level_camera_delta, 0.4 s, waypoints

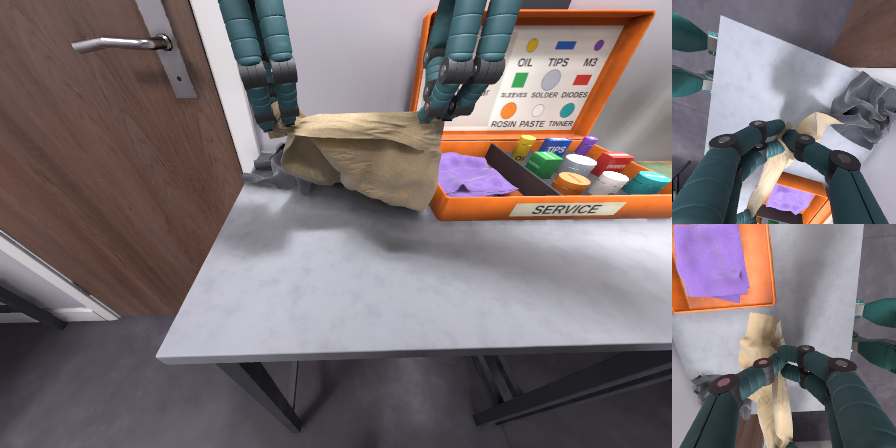R 101 65 241, 0 100 1, 0 1 -100, 0, tips 0 -7 144, 12 1 141, -12 3 142. L -61 68 241, 7 100 0, -31 2 95, 0, tips 0 7 144, 12 -7 145, -12 -5 143. Base. Head 0 42. Camera 227, 0 67 74, 100 0 0

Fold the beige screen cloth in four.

R498459459500500500500t500505498i500496499m500494496 L485459460500494508500t500495498i500506498m500508496 B500500500 E499500
